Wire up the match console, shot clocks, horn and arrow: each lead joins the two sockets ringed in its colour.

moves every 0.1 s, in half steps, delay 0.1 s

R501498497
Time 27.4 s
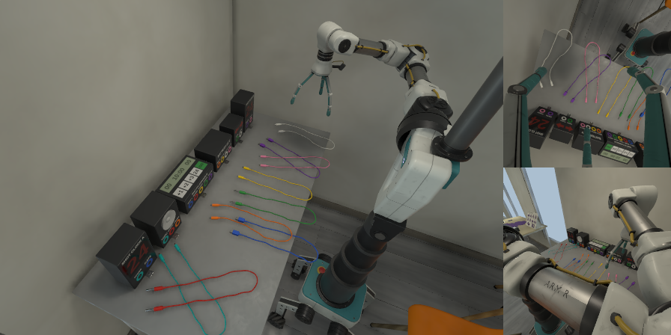C545 R576662515500600500452500412175t500404700i583548700m417548700e664611518

R501490497
R501476497e501500502
R500462496e498494501
R501466495
hold
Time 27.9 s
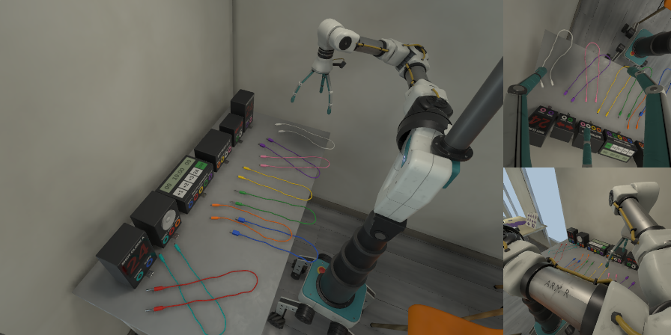C545 R576658515500600500452500412175t500404700i583548700m417548700e663610518

hold
hold
hold
hold
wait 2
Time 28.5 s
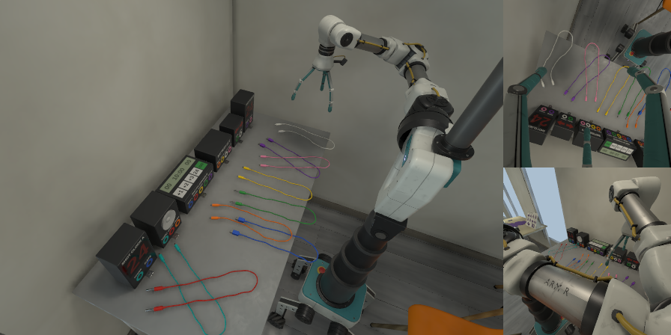C545 R576656515500600500452500412175t500404700i583548700m417548700e663610518

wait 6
R501496497
R501484497e501502502
R501468497
R501468495
hold
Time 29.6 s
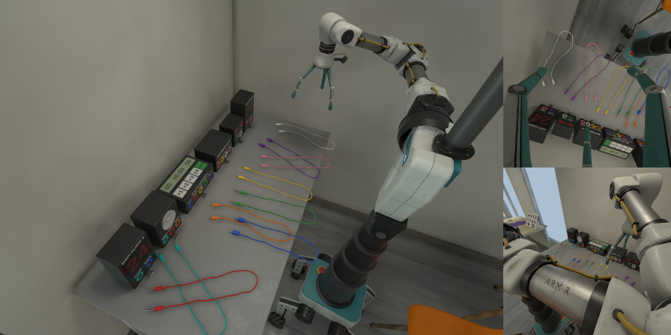C545 R576653515500600500452500412175t500404700i583548700m417548700e663610519

hold
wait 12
R501498497e508496498
R501500497e512488497
Re514480496
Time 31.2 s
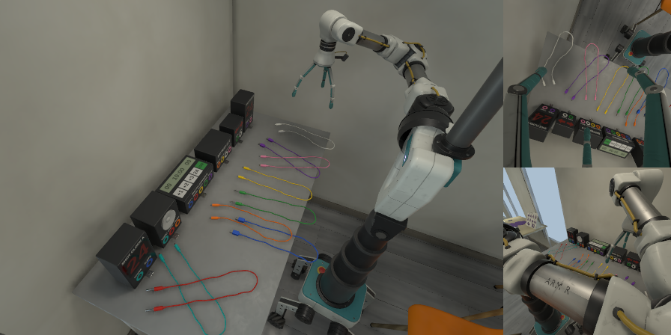C545 R576652515500600500452500412175t500404700i583548700m417548700e662608519

Re517474497
R501498495e516470495
R501496495e516472495
Re512478497
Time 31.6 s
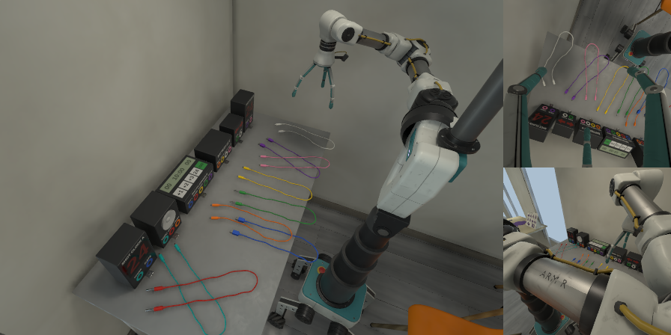C545 R576652515500600500452500412175t500404700i583548700m417548700e664605518

hold
hold
hold
hold
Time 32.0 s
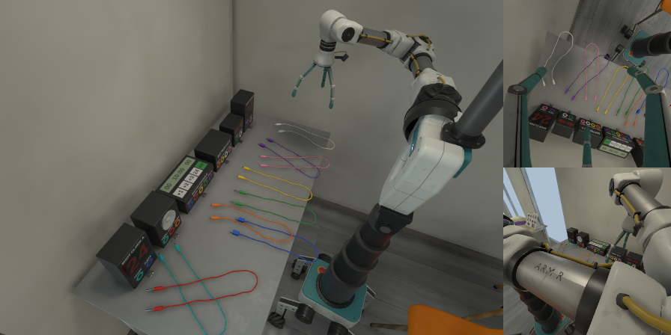C545 R576652515500600500452500412175t500404700i583548700m417548700e664602518

hold
B500499504
B502496513
B503493526
B505490538
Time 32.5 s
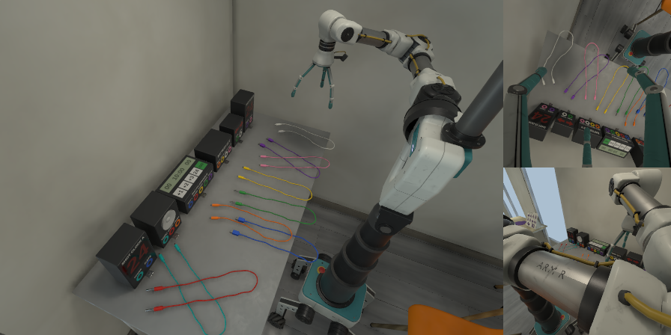C545 R573652514500600500454500411175t500404700i583548700m417548700e659602521

B506487549
B507484558
B508482565
B509481571
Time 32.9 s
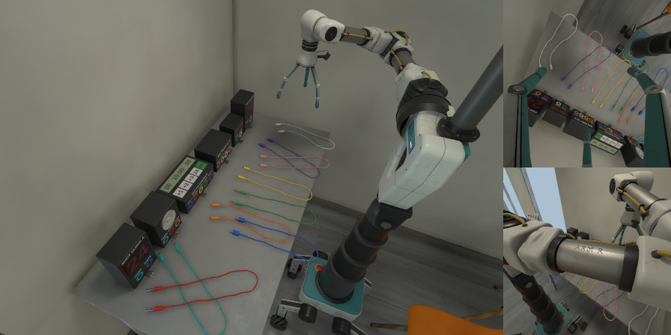C545 R553652512500600500468500405175t500404700i583548700m417548700e635602533

B510480576
B511480578
B511480578
B510481576
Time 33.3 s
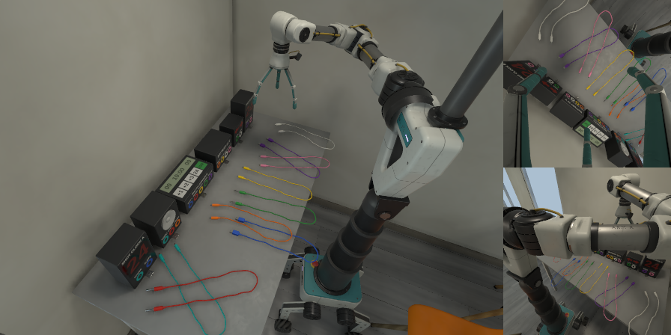C545 R524652503500600500491500400175t500404700i583548700m417548700e599602542

B509481571
B508483565
B507485557
B506487548
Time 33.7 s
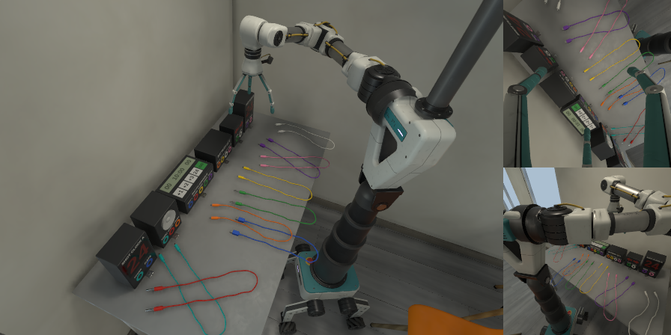C545 R500652489500600500512500401175t500404700i583548700m417548700e567602542

B505490537
B503493525
B501497513
hold
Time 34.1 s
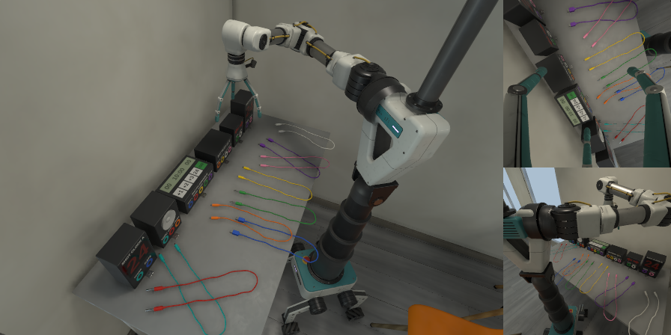C545 R490652480500600500521500402175t500404700i583548700m417548700e554602541

hold
hold
hold
hold
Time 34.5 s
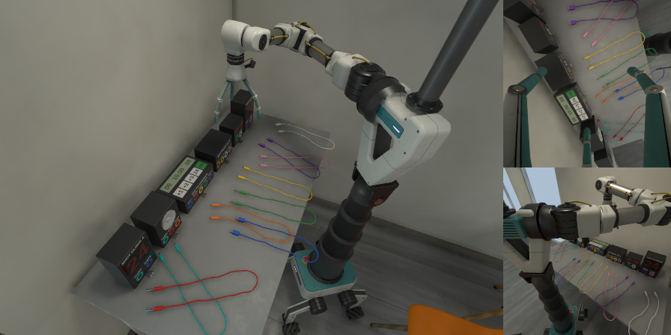C545 R490652480500600500522500402175t500404700i583548700m417548700e554602541

hold
hold
hold
R512510509501504502500t500503500i497499500m503499500
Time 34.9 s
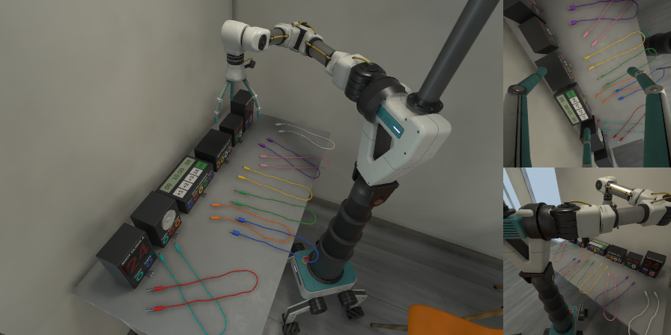C545 R490652480500600500522500402175t500404700i583548700m417548700e554602541

R521526520499506503500t500509500i492496500m508496500
R536546537498512504500t500512500i490494500m510494500
R545558548497514507500t500511500i491494500m509494500
R553568554497518507500t500511500i491494500m509494500
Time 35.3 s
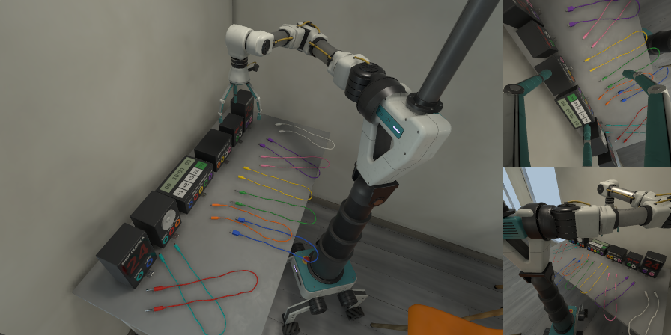C545 R495659486498600499516499401153t500417700i572541700m428541700e564602545

R554570556498518508500t500511500i491495500m509495500
R554570556497518507500t500511500i491495500m510495500
R552572555497518507500t500511500i490495500m510495500
R552572555497518507500t500511500i490495500m510494500
